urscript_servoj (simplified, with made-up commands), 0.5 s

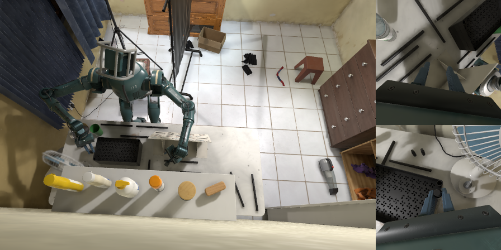R joints 105 62 -107 116 73 -53 33, 522 -218 163, 56 24 -79, 46 -89 5, 18. L joints 107 46 -102 56 125 -98 -37, 550 319 238, -9 -41 -91, -75 -57 33, 42. Torso joints 285. Base. Camera 890 438 1582, -39 0 -92, -4 100 2
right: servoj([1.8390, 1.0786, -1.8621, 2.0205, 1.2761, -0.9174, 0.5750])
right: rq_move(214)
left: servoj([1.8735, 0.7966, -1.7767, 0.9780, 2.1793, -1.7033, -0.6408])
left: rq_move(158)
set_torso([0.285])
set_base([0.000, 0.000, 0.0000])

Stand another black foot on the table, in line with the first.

right: servoj([1.8393, 1.0781, -1.8621, 2.0209, 1.2752, -0.9180, 0.5762])
right: rq_move(255)
set_base([0.000, -0.051, 0.0012])
